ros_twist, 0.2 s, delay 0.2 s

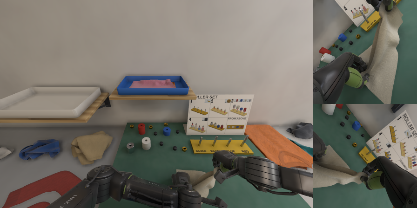R 369 -280 107, 1 -14 -99, 99 14 -1, 0, tips 17 44 122, 21 58 126, 4 53 124, -13 49 122, -28 51 109. L 328 -123 14, 0 -1 -100, -99 13 0, 12, tips 16 -39 121, 21 -65 124, 4 -68 124, -12 -66 122, -28 -68 109. Base. Head 0 32. Camera 111 -1 612, 85 0 -52, 0 -100 0

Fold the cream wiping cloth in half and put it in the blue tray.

right_twist: {linear: {x: 0.000, y: 0.000, z: 0.000}, angular: {x: 0.00, y: 0.00, z: 0.00}}
right_gripper: {position: 0.000}
right_thumb: {thumb_x: 0.000, thumb_y: 0.000, thumb_z: 0.000}
right_index: {index_x: 0.000, index_y: 0.000, index_z: 0.000}
right_middle: {middle_x: 0.000, middle_y: 0.000, middle_z: 0.000}
right_ring: {ring_x: 0.000, ring_y: 0.000, ring_z: 0.000}
right_little: {little_x: 0.000, little_y: 0.000, little_z: 0.000}
left_twist: {linear: {x: 0.000, y: 0.000, z: 0.000}, angular: {x: 0.00, y: 0.00, z: 0.00}}
left_gripper: {position: 0.019}
left_thumb: {thumb_x: -0.001, thumb_y: 0.008, thumb_z: 0.005}
left_index: {index_x: 0.000, index_y: -0.009, index_z: 0.004}
left_middle: {middle_x: 0.000, middle_y: 0.005, middle_z: 0.007}
left_ring: {ring_x: 0.000, ring_y: 0.000, ring_z: 0.000}
left_little: {little_x: 0.000, little_y: 0.000, little_z: 0.000}
cmd_vel: {linear: {x: 0.000, y: 0.000}, angular: {z: 0.00}}
head: {pan: 0.00, tilt: 0.00}
